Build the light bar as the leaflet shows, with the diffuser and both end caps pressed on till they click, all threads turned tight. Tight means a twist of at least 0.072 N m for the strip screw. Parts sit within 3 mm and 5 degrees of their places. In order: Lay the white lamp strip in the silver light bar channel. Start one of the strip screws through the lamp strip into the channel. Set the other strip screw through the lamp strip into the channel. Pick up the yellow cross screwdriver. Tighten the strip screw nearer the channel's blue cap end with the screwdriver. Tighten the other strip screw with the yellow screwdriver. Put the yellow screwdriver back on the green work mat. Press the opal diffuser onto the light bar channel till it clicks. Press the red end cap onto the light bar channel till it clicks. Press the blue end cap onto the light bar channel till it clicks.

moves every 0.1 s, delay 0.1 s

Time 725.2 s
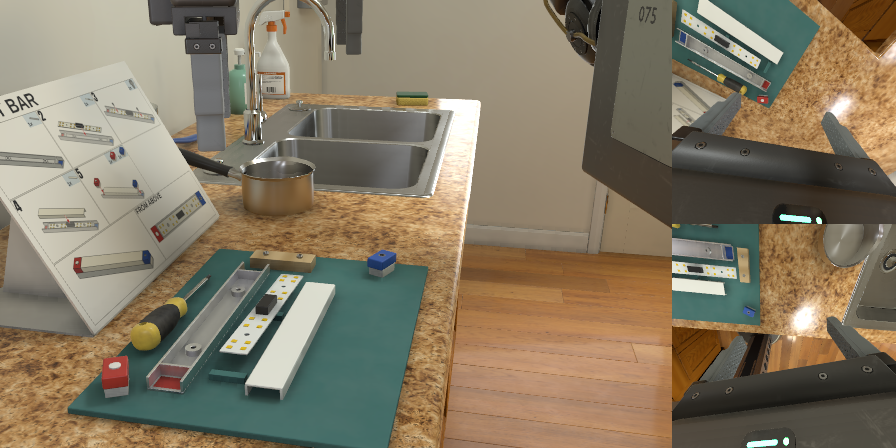C521 R505533511500600500489500599110e555455549 L475536395500600500511500401110e530464363

hold
B500500497
B500500488
B500500475
R501500502 B500500462
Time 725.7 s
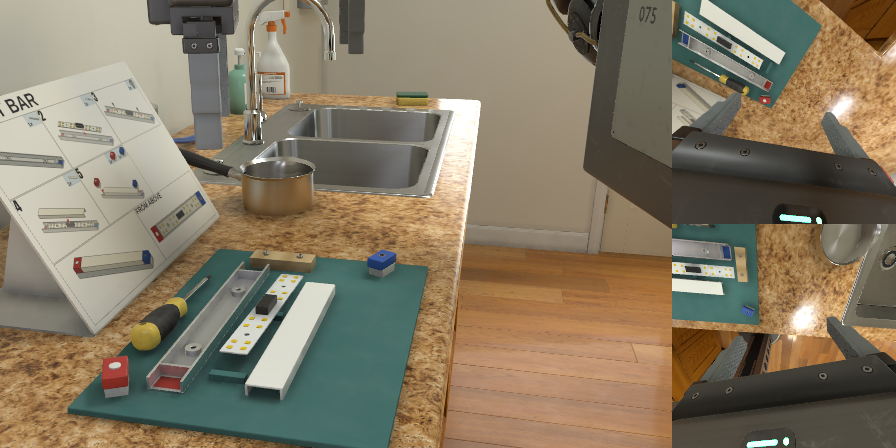C521 R506533513500600500492500600110e556455549 L474536398500600500509500400110e529464364

L501499503 B500500451
L501499503 B500500442
R502500502 B500500435
L500500501 B500500430
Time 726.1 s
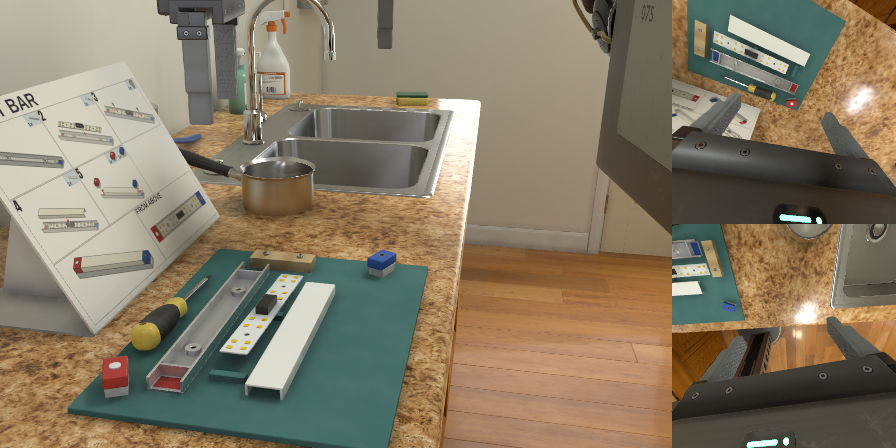C521 R521533530500600500508500600110e575455557 L471536421500600500493500400110e521464377

B500500426
B500500425
B500500425
B500500427
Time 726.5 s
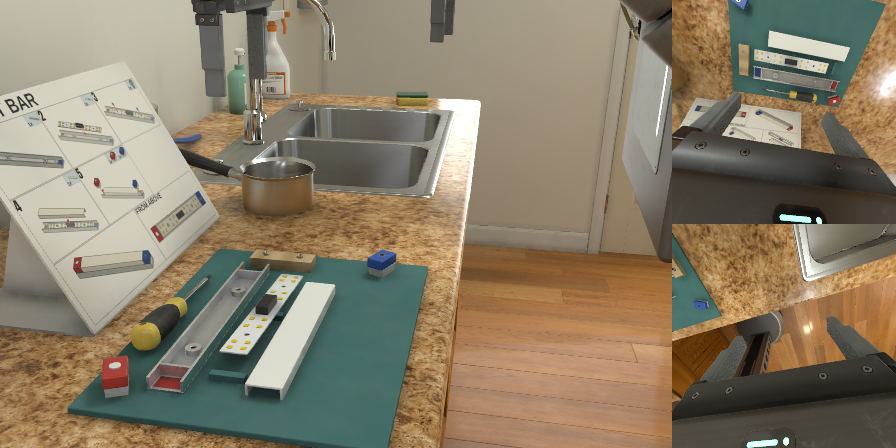C521 R547533549500600500530500595110e605455563 L473536455500600500471500404110e512464400

B500500432
B500500439
B500500448
L499500498 B500500456
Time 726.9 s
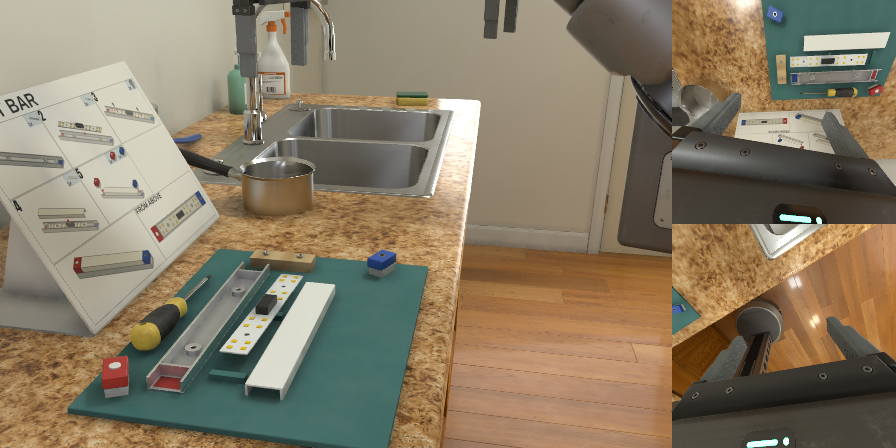C521 R573533560500600500548500588110e633455563 L482536483500600500452500412110e509464423

R498500499 L499500498 B500500468
R498500499 B500500481
L499500498 B500500492
R498499498 L498500497
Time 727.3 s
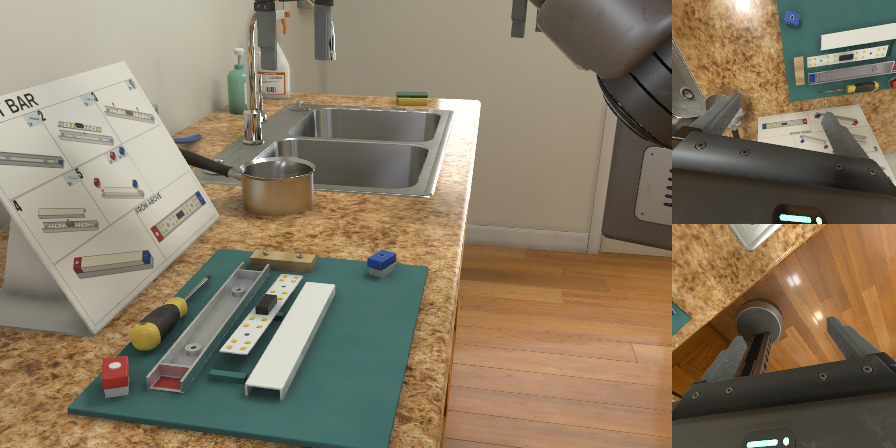C521 R584533563500600500556500583110e647455560 L487536494500600500445500417110e509464434

hold
hold
hold
hold
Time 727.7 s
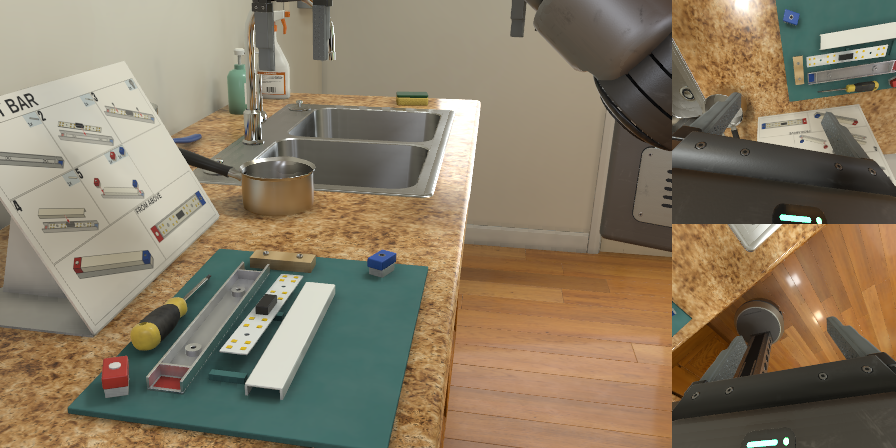C521 R584533563500600500556500583110e647455560 L486536493500600500445500417110e508464433

L499510490500517500460
L497522479501534499460
L494530470501546499460
L494533466501551499460e480501469
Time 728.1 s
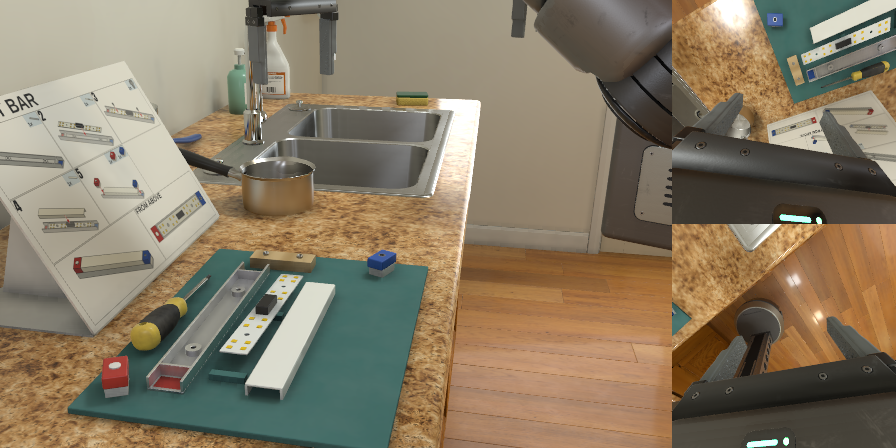C521 R584533563500600500556500583110e647455560 L486542488501600500422501438099e504464428

L495534466500554498465e484500472
L497533468500554498500e482506475
L497533468500554498500e479513477
L495534467499554499500e478518479
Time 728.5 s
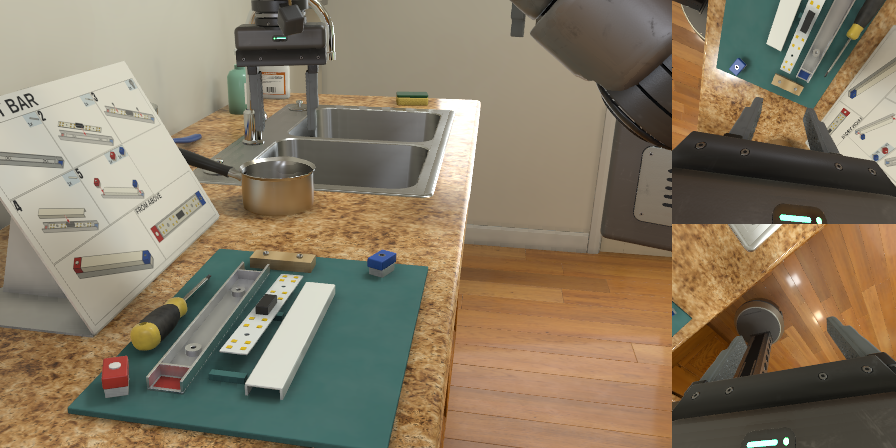C521 R584533563500600500556500583110e647455560 L484556474503600499401503511056e496465416

L494534466499554499500e478522480
L494534466499553499500e479524480
L495534467499554499500e480525481
L495533468498554500500e482524481
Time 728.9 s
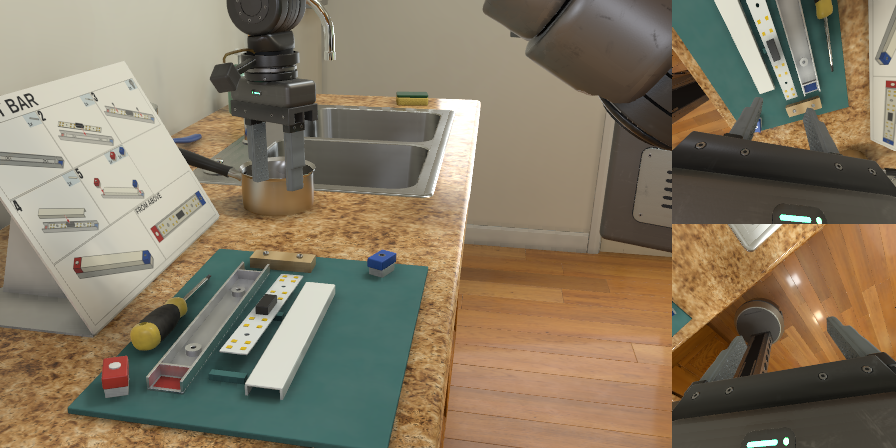C521 R584533563500600500556500583110e647455560 L481571460503600496437505578056e487474407

L495535468498553500500e483526482
L495539469498551500500e484527482
L496542477499538500500e484534488
L497543486499523500500e485538493
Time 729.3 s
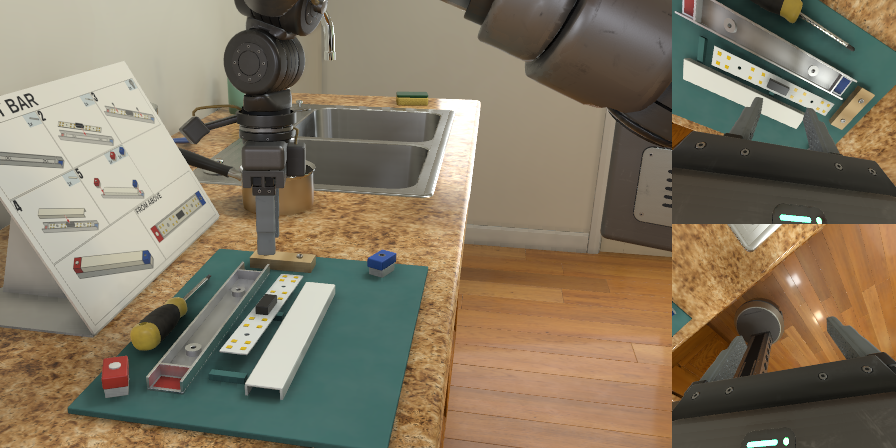C521 R584533563500600500556500583110e647455560 L479586447499600493506507600056e479485400

L498535493500511500500e491529500
L500522498e496516502
L501509500e499507503
Le500502501
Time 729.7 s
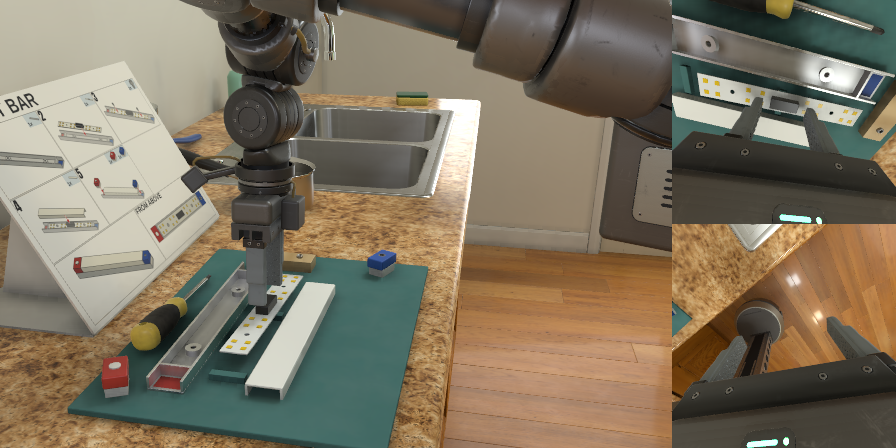C521 R584533563500600500556500583110e647455560 L479599445498600493521508598056e475497398

L500500500
L500500500500500500500
hold
L500503500
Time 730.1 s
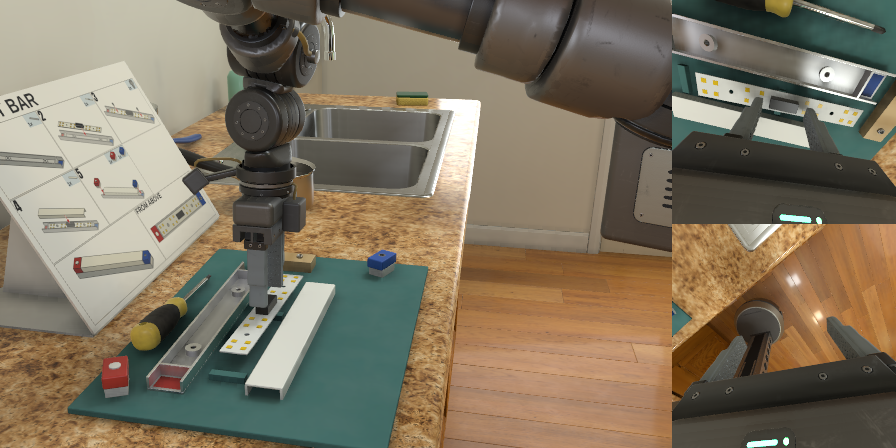C521 R584533563500600500556500583110e647455560 L479599445498600493520507598056e475497399

L500509499
L500511499500500499500
L500507499
hold
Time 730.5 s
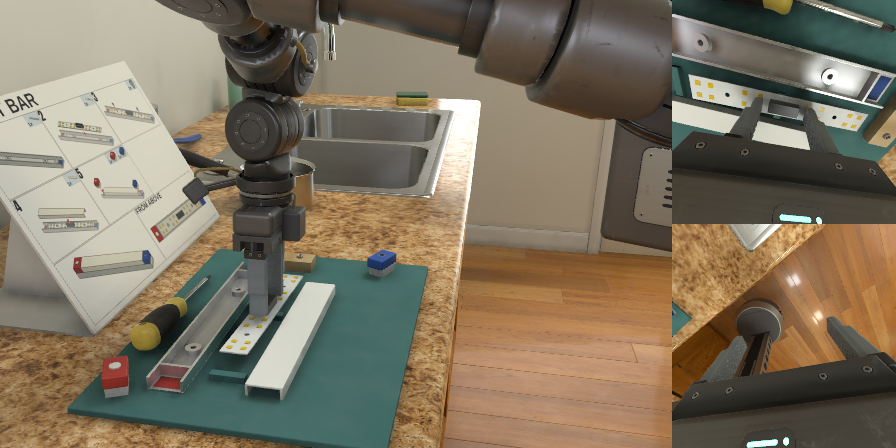C521 R584533563500600500556500583110e647455560 L479603445499600493521508598056e475499399

hold
L500500500
hold
hold
L500500500500500500480
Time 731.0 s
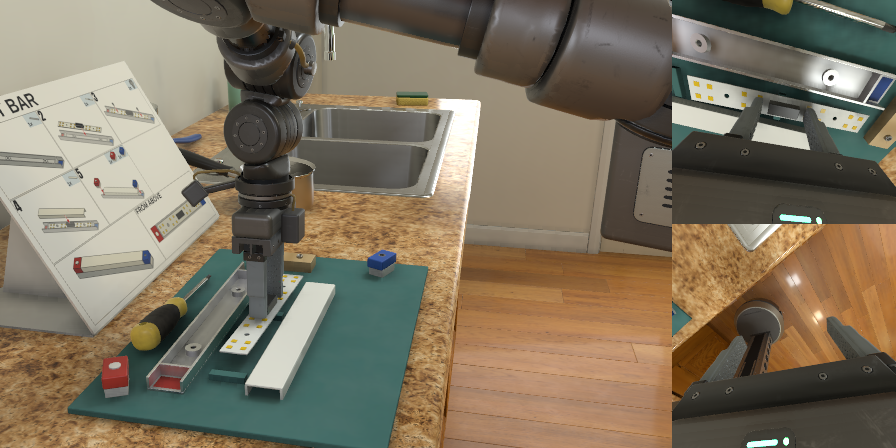C521 R584533563500600500556500583110e647455560 L479603445499600493521507598056e474500399

hold
hold
hold
hold
L500500500500500500495
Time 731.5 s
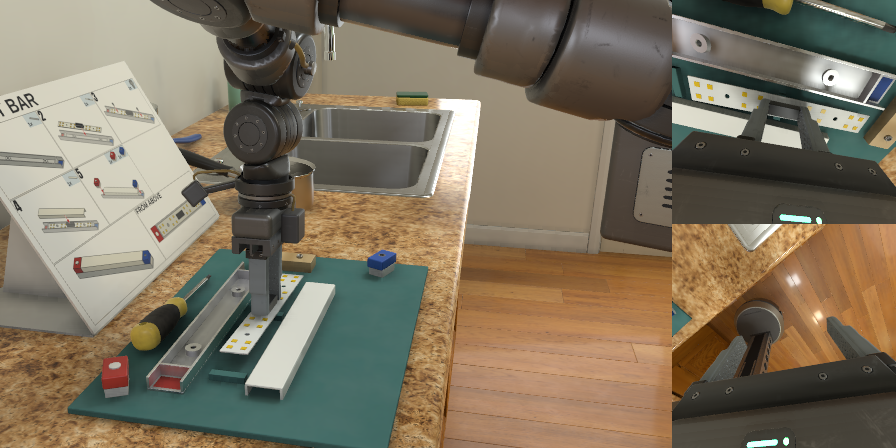C521 R584533563500600500556500583110e647455560 L479603445499600493521507598039e474500399

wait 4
L500494499
L498488499501500500500
L489482496502500500500
L478481491503500499500
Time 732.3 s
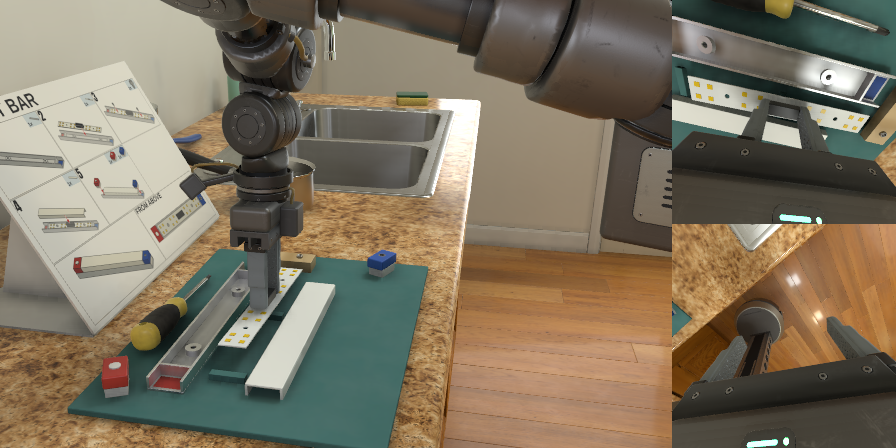C521 R584533563500600500556500583110e647455560 L478600444499600494521507598039e475498398

L469490488504500499500
L467501488505500499500
L476509491e495516482
L488510496
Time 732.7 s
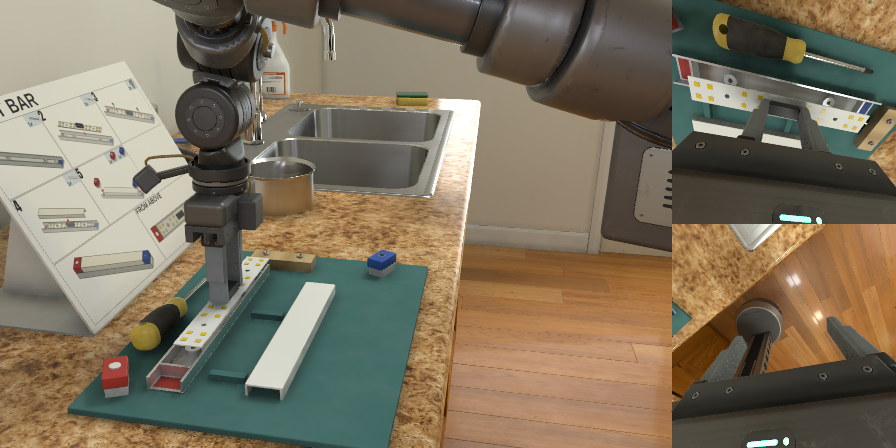C521 R584533563500600500556500583110e647455560 L466597440500600499521501598039e474497388

L496507499
hold
hold
hold
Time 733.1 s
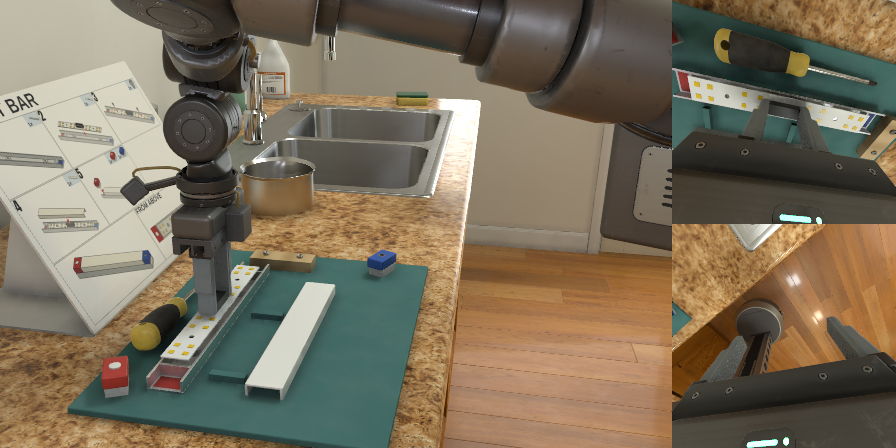C521 R584533563500600500556500583110e647455560 L464599439500600500521500598039e473501386

hold
L500505500
L501509500
L501509500
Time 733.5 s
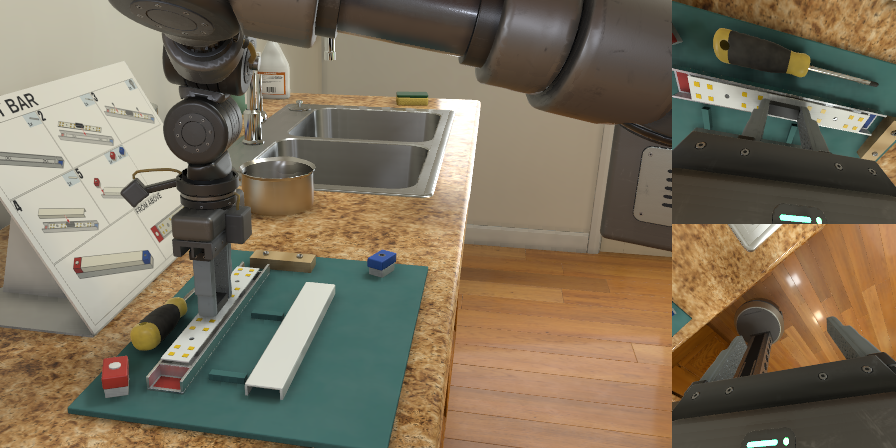C521 R584533563500600500556500583110e647455560 L464601439500600500521500598039e473501386

L500505500
L500502500
hold
L500501500
hold
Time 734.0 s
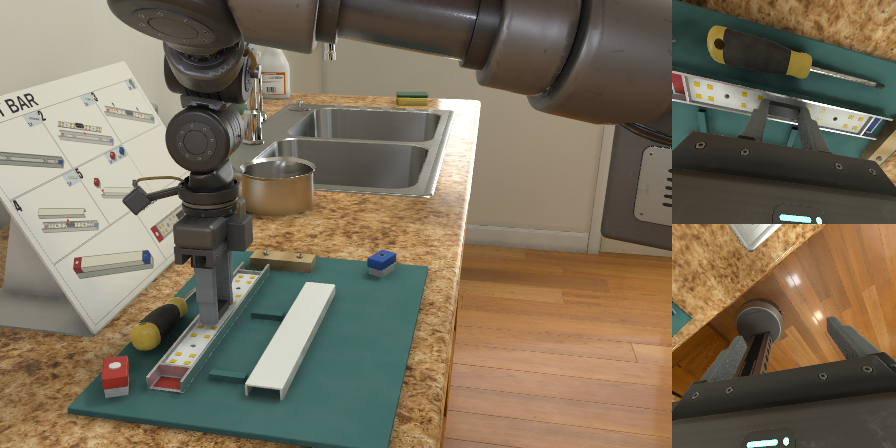C521 R584533563500600500556500583110e647455560 L464602439500600499521501598039e473503387

hold
L500501500500500500511
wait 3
L500500500
hold
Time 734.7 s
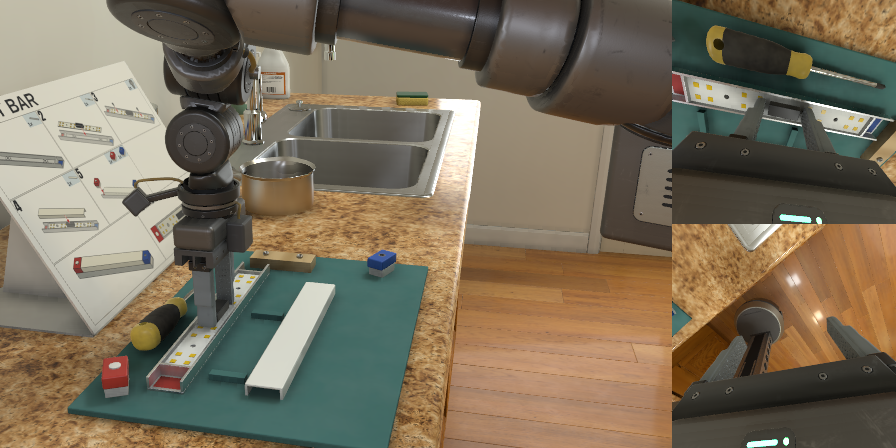C521 R584533563500600500556500583110e647455560 L464603439500600499521501598050e473503387

hold
L500494500
L501487502500498500473
L503480513500488500500
L507478527500476500500
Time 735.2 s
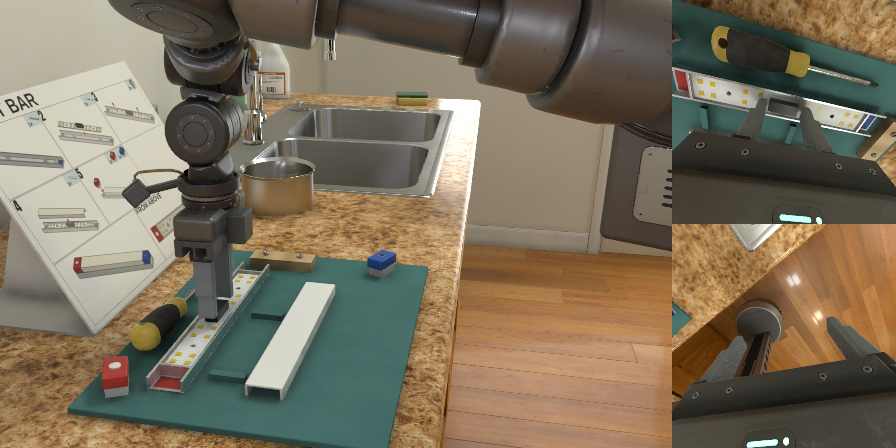C521 R584533563500600500556500583110e647455560 L464599440500600499518501598039e473502387

L511484545500462500500
L514493557500451500500
L515499563500446500500
L515501562501446500500e513508556
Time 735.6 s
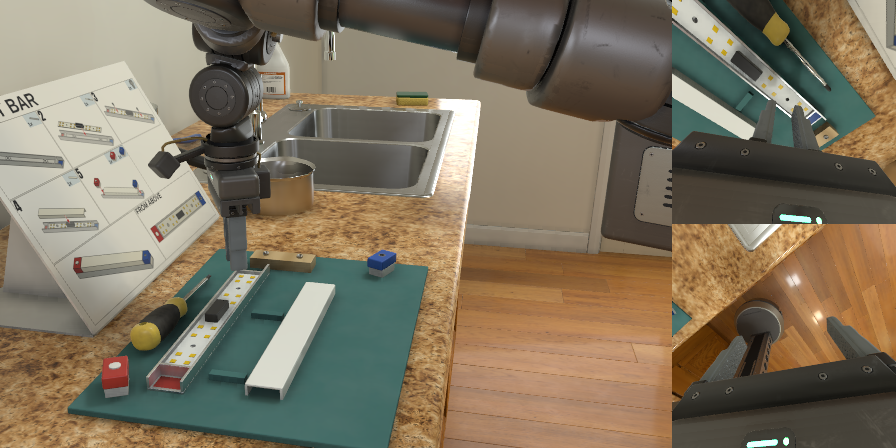C521 R584533563500600500556500583110e647455560 L469594459500600499460501592023e474501401

L514505556501451500500e517504554
L512509546500458500500e517508547
L508512530500473500500
L503513514501487501500
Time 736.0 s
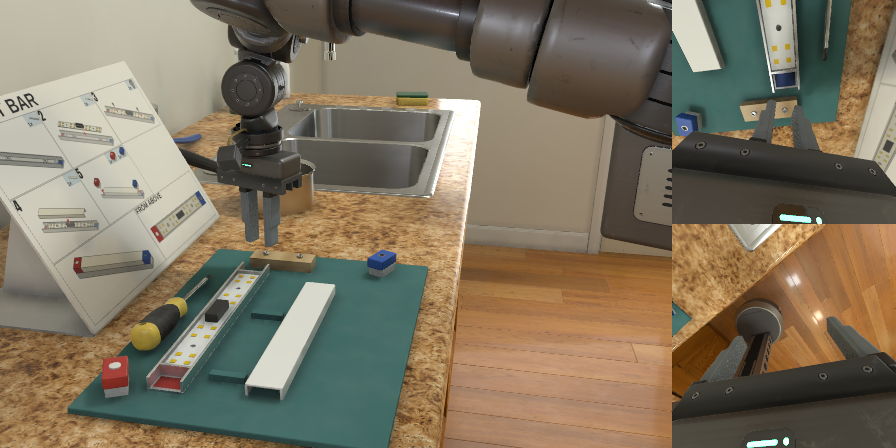C521 R584533563500600500556500583110e647455560 L475596481501600499413501549023e481505423

L500509504
hold
hold
L500500500500500500500
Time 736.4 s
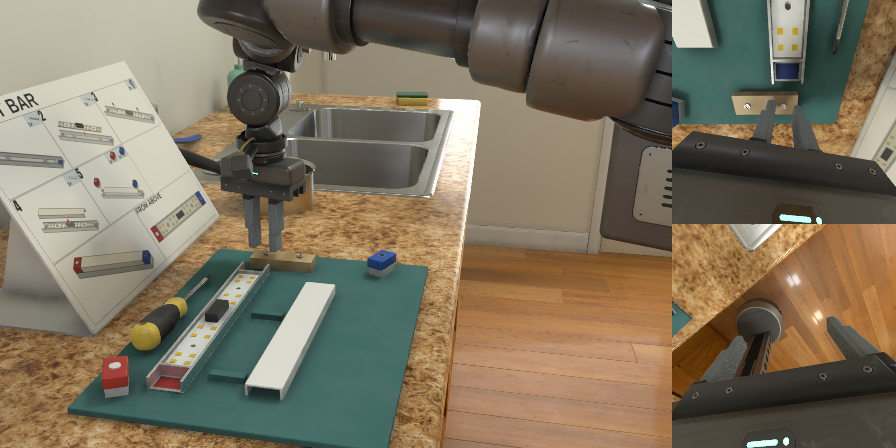C521 R584533563500600500556500583110e647455560 L475599483500600500410500543023e482508427

L500500500
L500502500
L500506499
L500507499
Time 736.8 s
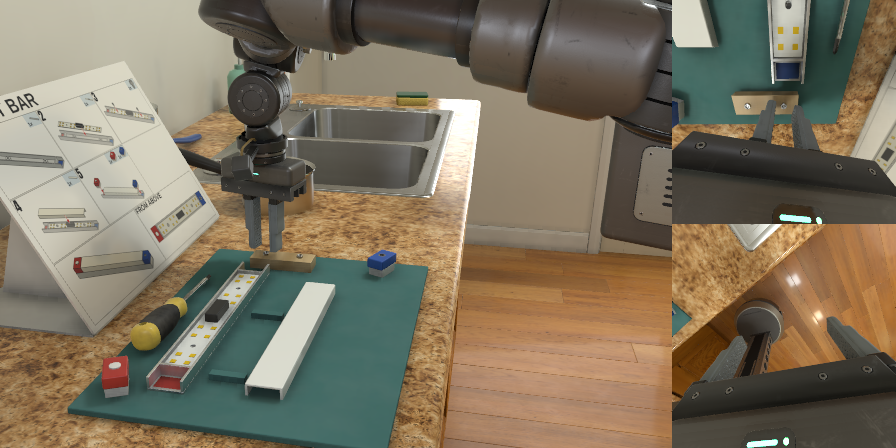C521 R584533563500600500556500583110e647455560 L475600483500600500410500543023e482508427

L500504500
hold
L501500500
hold
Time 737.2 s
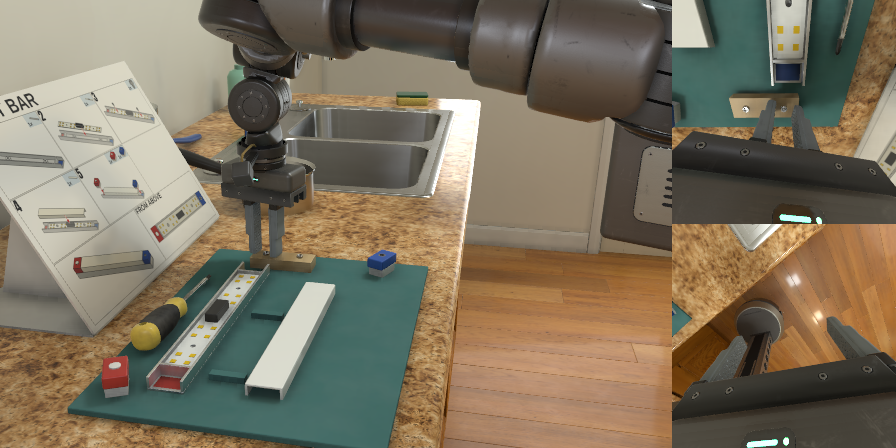C521 R584533563500600500556500583110e647455560 L475602483500600500410500543023e482510427

hold
hold
L499500500500500500484
hold
hold
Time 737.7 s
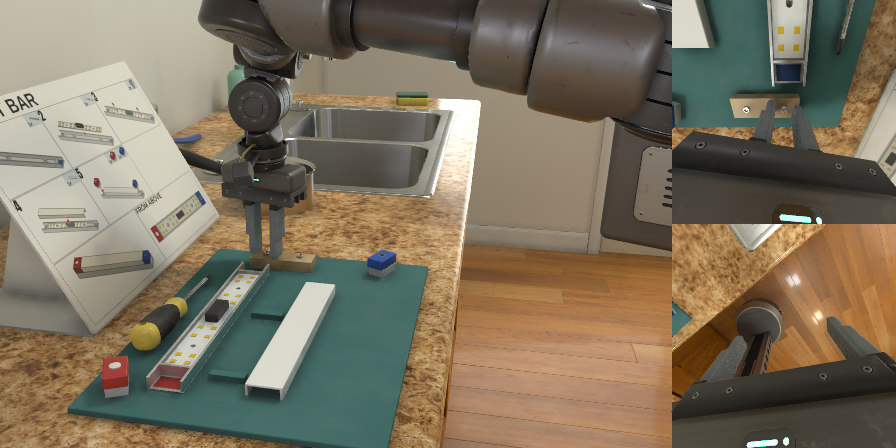C521 R584533563500600500556500583110e647455560 L475602483500600500410500543023e482510427

hold
hold
L501500500500500500497
hold
hold
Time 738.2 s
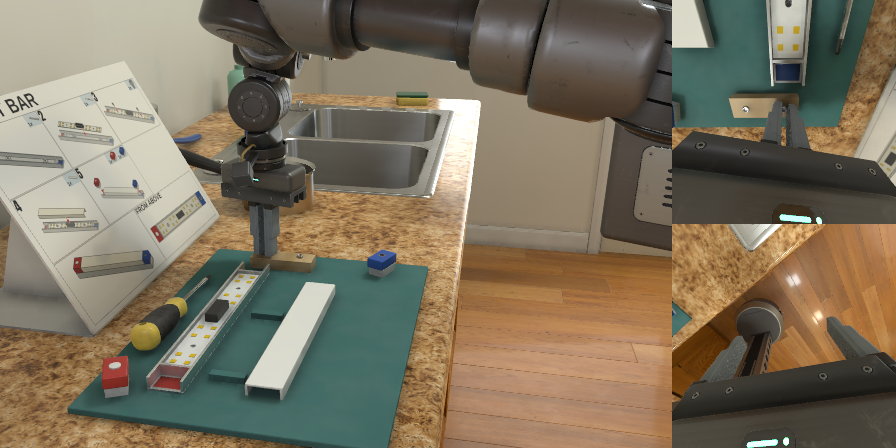C521 R584533563500600500556500583110e647455560 L475602483500600500410500543007e482510427

hold
L500494499
L499487498500498500500
L497480491500487500500
L496480482500473499500e494484481
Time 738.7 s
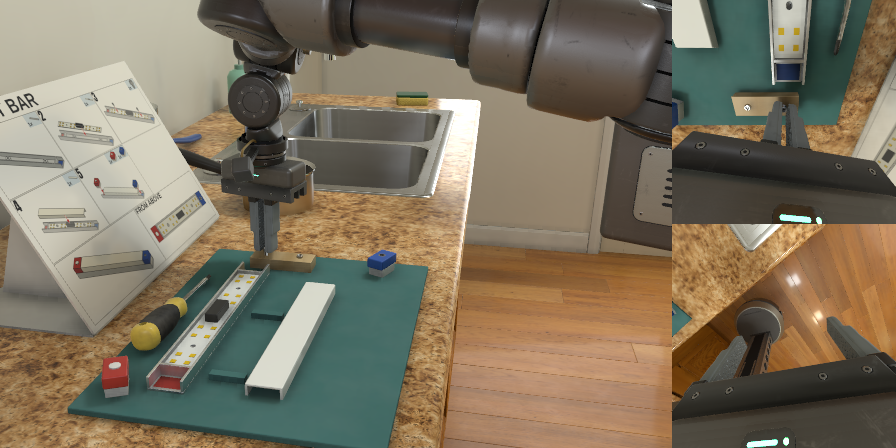C521 R584533563500600500556500583110e647455560 L475599483500600500409500542007e482508426

L493486472500459499500e491485473
L491495467500450500500e490490470
L490500464500446500500e488499466
L490501465500446499500e490498467
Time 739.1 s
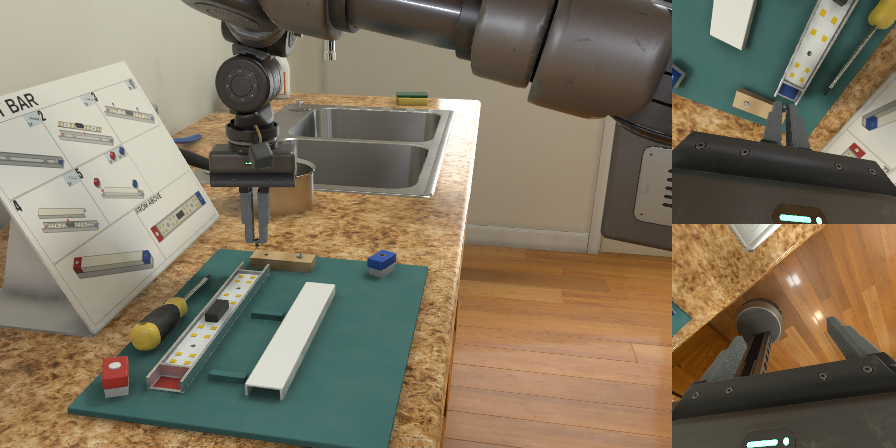C521 R584533563500600500556500583110e647455560 L472593473500600500400500490007e478503416

L491506467500449499500e491503469
L493511472500457500500e493508476
L496515483500473500500
L499515492500487500500
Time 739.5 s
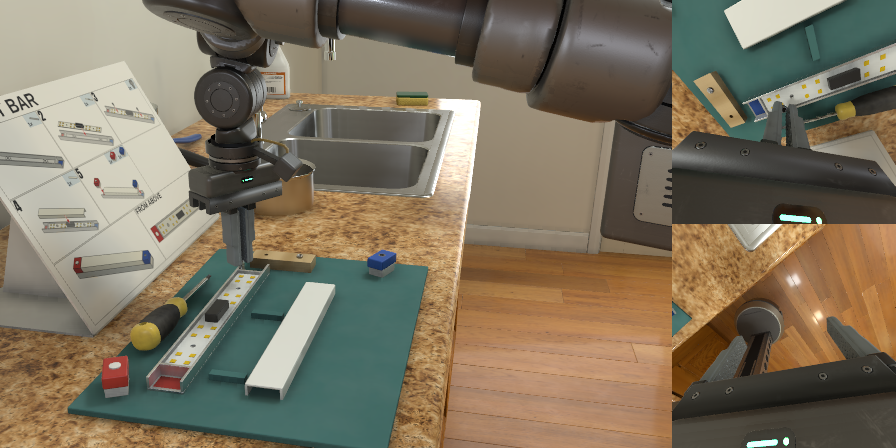C521 R584533563500600500556500583110e647455560 L468596460500600500431500427007e474504403

L500509498
hold
L500500501
hold
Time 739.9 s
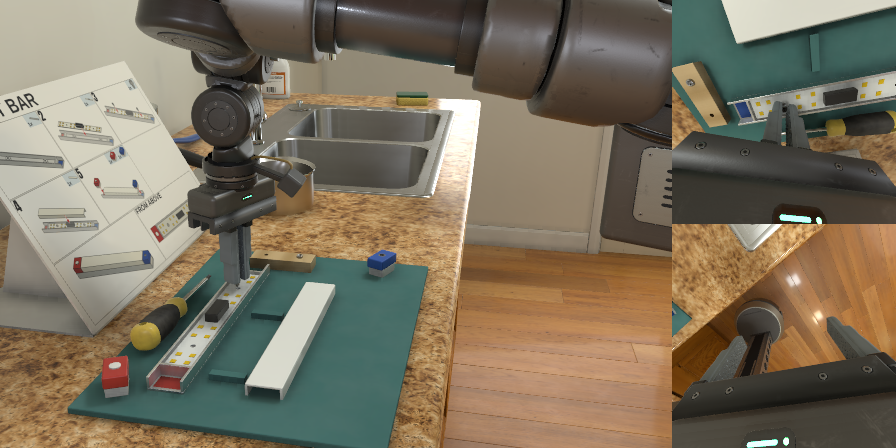C521 R584533563500600500556500583110e647455560 L468600458500600500440500420007e473507401

hold
L500500500500487499500
L500501500500475499500
L500503500500481500500
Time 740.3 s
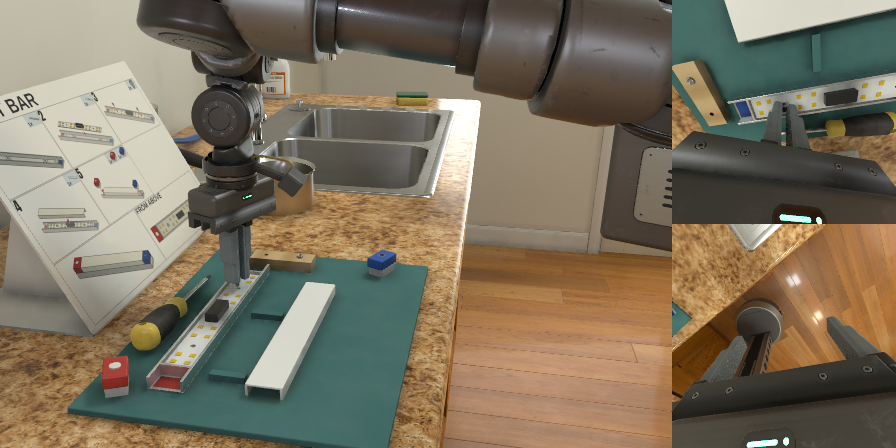C521 R584533563500600500556500583110e647455560 L468600458500600500446500416007e473508402

L500505499500492500500
L500505500
L500505500
L500503500
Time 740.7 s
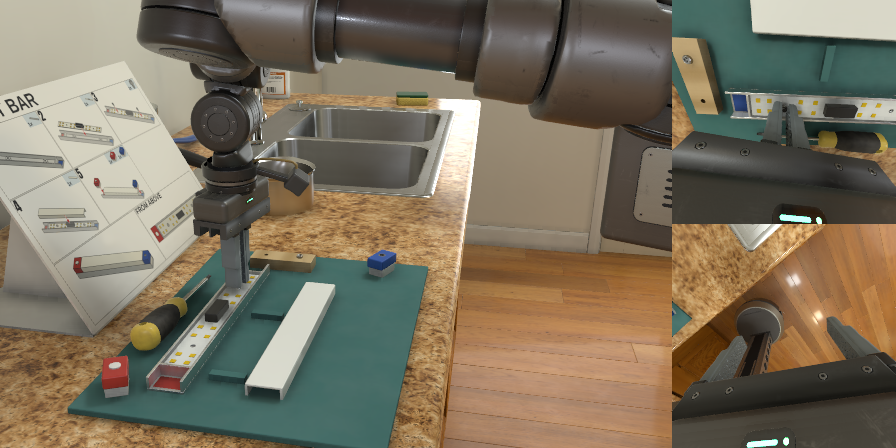C521 R584533563500600500556500583110e647455560 L468602458501600500462500408007e473510401

hold
hold
L500503500500523500500
L500503500500546500500e502491504
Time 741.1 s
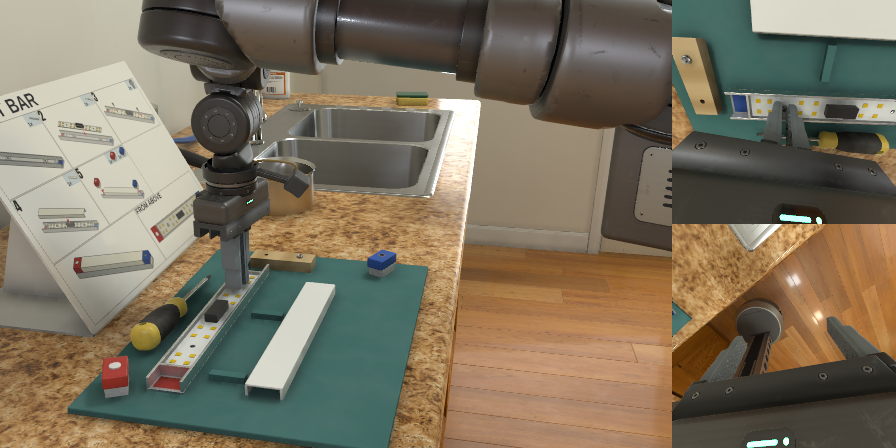C521 R584533563500600500556500583110e647455560 L468602458500600500459501409007e473510401

L500503500500557501500
L500503500500559501500
L500503500500558500500e503489506
L500503500499559500500
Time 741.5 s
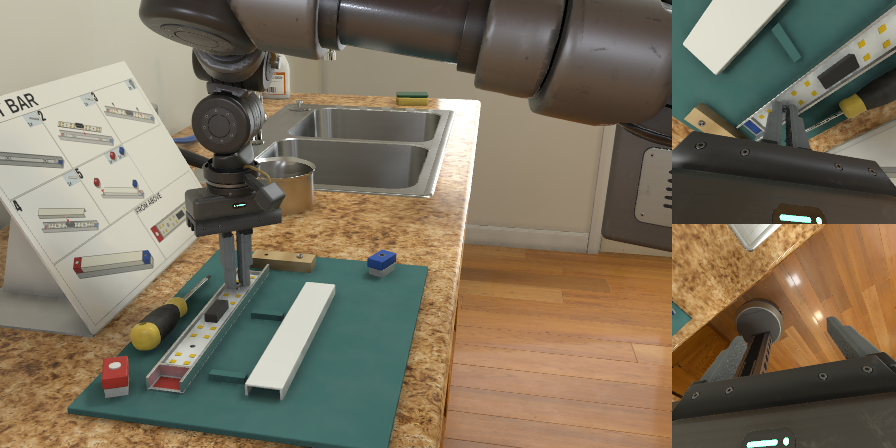C521 R584533563500600500556500583110e647455560 L468602458500600501406500466007e474507403

L500503500500558500500
L500503500500558500500
L500503500500558500500e501498503
L500503500500559500500
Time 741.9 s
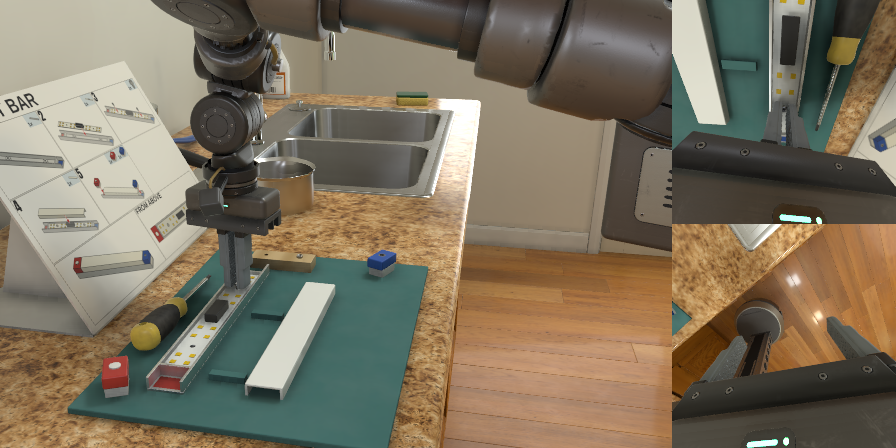C521 R584533563500600500556500583110e647455560 L468602458500600500411500546007e475502405

L500503500500558500500e499503499
L500503500500559500500
L500503500500558500500e499503499
L500503500500558500500
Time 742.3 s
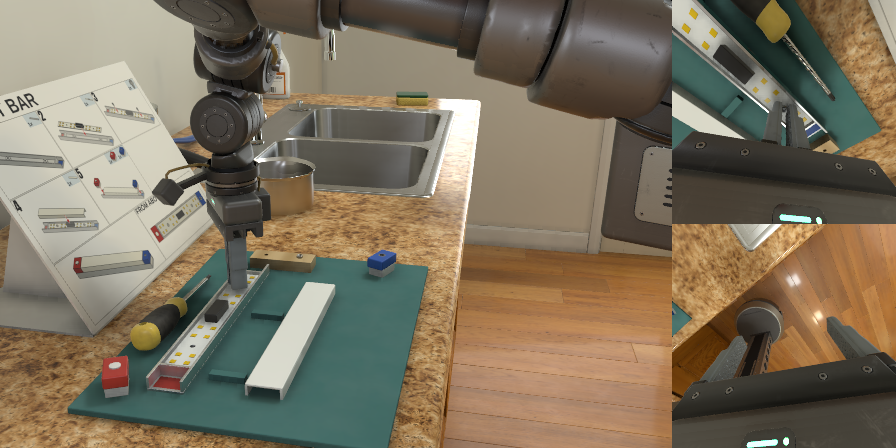C521 R584533563500600500556500583110e647455560 L468602458500600500474500597007e475502405

L500503500500558500500e500501500
L500503500501559500500
L500503500501558500500e499503498
L500503500500558500500e499504499
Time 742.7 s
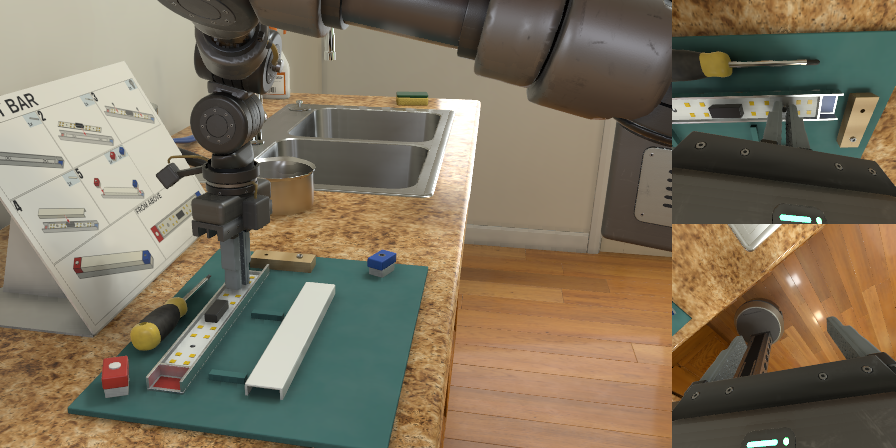C521 R584533563500600500556500583110e647455560 L468602458500600500554500584007e475501405

L500503500500558500500
L500503500500558500500e500500500
L500503500500558500500e499502499
L500502500500558500500e499503499
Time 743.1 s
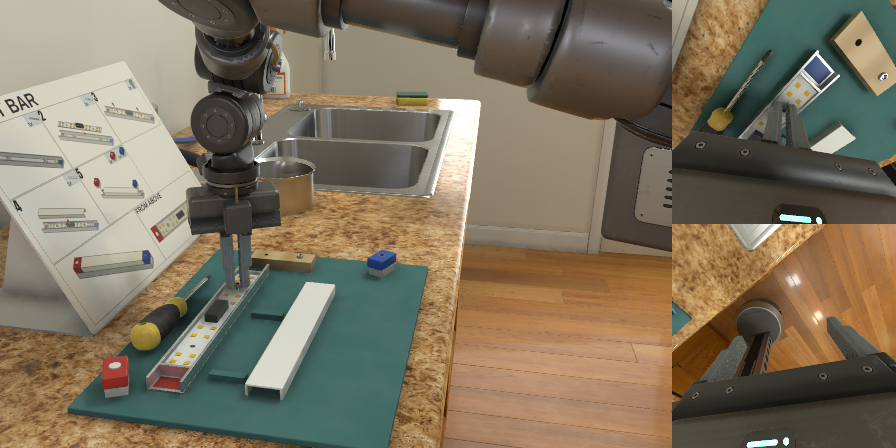C521 R584533563500600500556500583110e647455560 L468602458500600500598500518007e475501405

L500502500500559500500
L500502500500559500500e499503498
L500502500500558500500
L500501500500557500500
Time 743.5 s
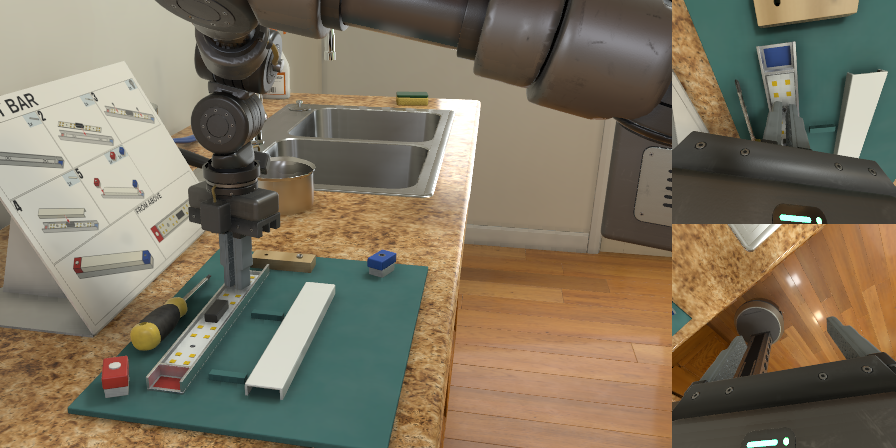C521 R584533563500600500556500583110e647455560 L468602458500600500579500439007e475501405

L500501500500558500500
L500501500500554500500
L500500500500534500500
L500500500500513500500
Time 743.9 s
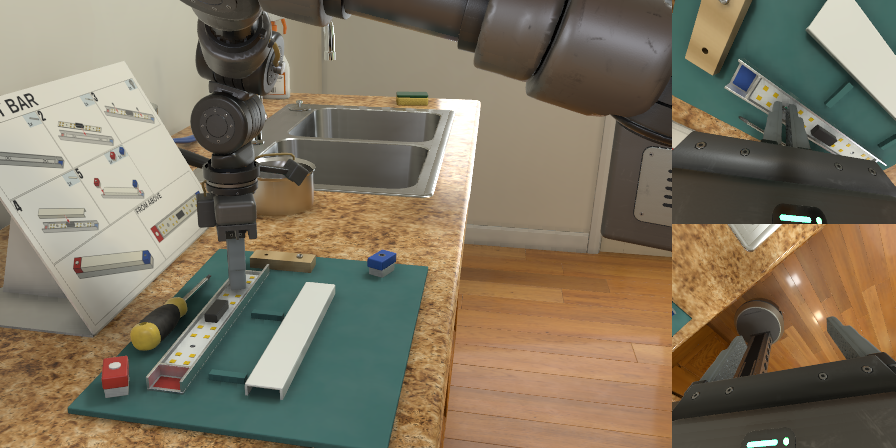C521 R584533563500600500556500583110e647455560 L468602458500600500515500401007e476498407

hold
hold
L500500500500500500506
hold
hold
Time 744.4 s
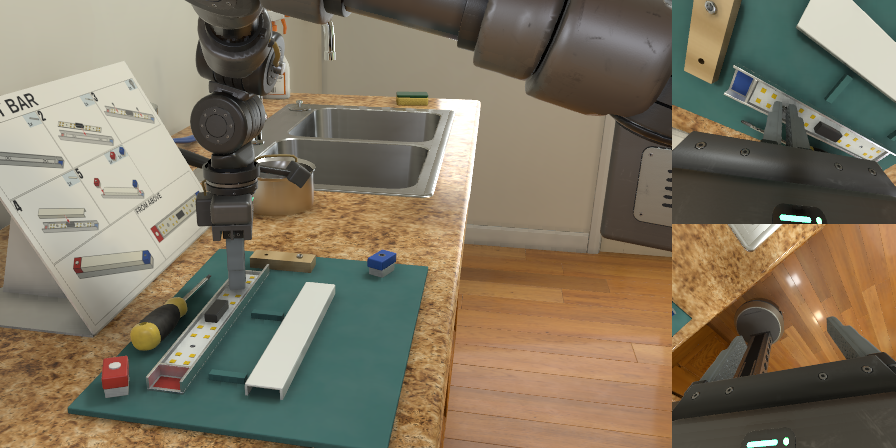C521 R584533563500600500556500583110e647455560 L468602458500600500509500400007e477498407

hold
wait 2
L500494499
L501486500500498500510
L503480504500487500500
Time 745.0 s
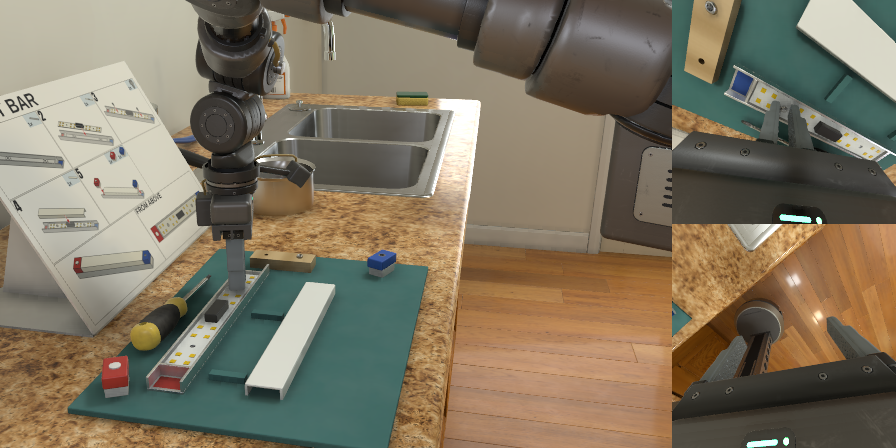C521 R584533563500600500556500583110e647455560 L468601458500600500509500400013e477497407

L506480507500474500500
L509487511500461500500
L511495513500453500500
L512500515500449500500
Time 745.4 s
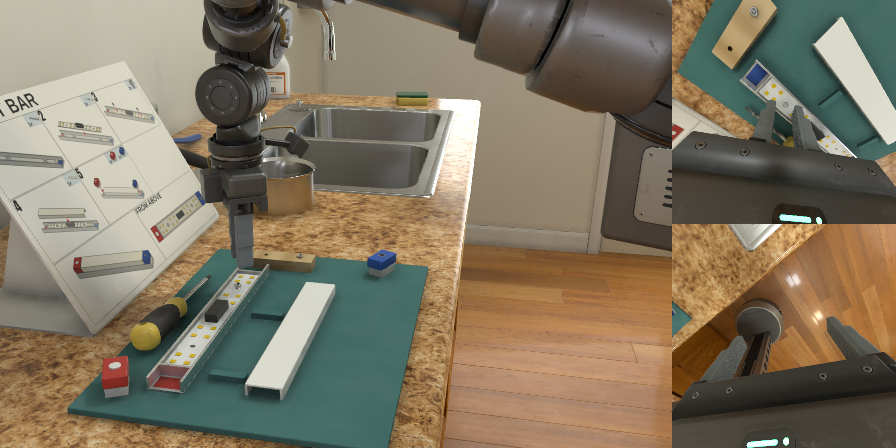C521 R584533563500600500556500583110e647455560 L470594460500600500542500409023e477495407

L512500515500448500500e501508511
L513501515500448500500e501508511
L512500515500447500500e501509511
L513500515500447500500e501511511
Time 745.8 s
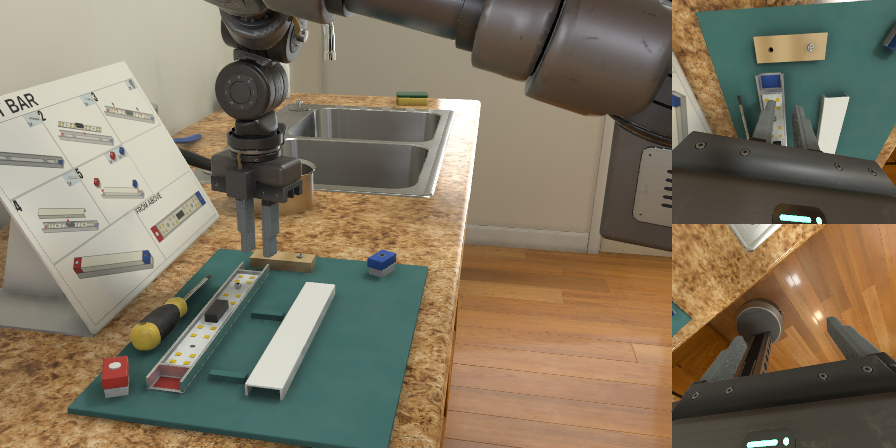C521 R584533563500600500556500583110e647455560 L475594467500600500592500461023e478498411

L512500515500447500500e502510512
L512500515500447500500e503508513
L512500514500448500500e505501514
L513500514500448500500e505500513
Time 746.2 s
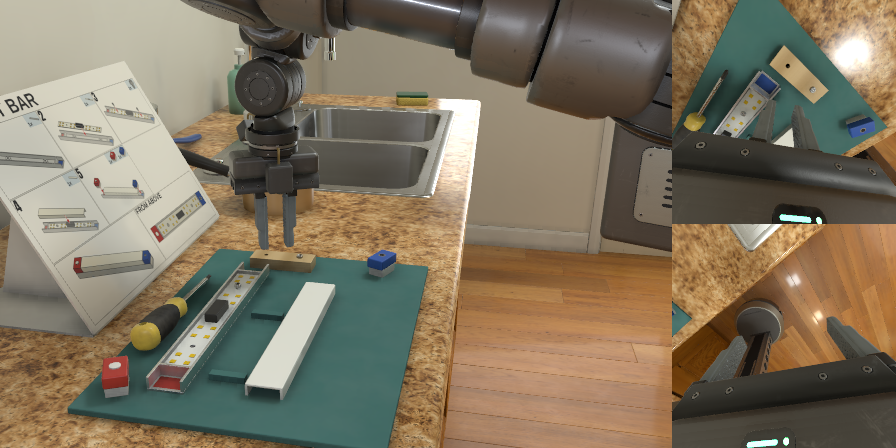C521 R584533563500600500556500583110e647455560 L480594473500600500593500537023e478502416

L513500514500448500500e506499514
L511504513500452500500e505503513
L509509512500459500500e503509511
L506513507500474500500e501513508
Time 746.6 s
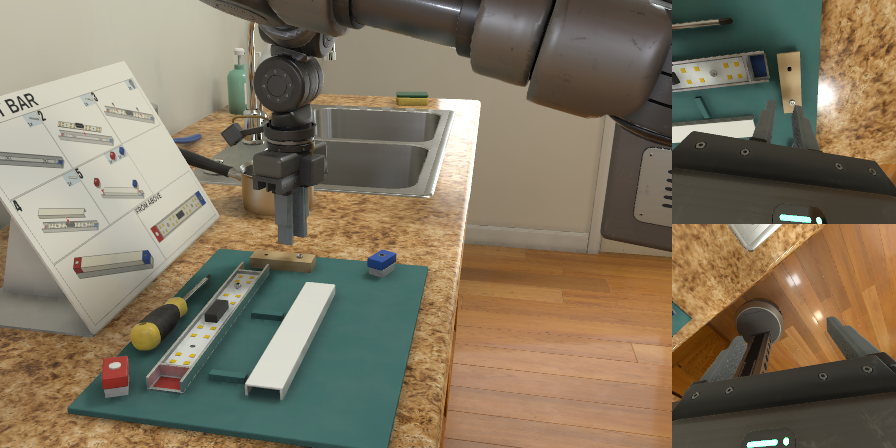C521 R584533563500600500556500583110e647455560 L486595479500600500545500589023e481503422

L503513503500488500500e500510504
L500509500500496500500
hold
L500500500
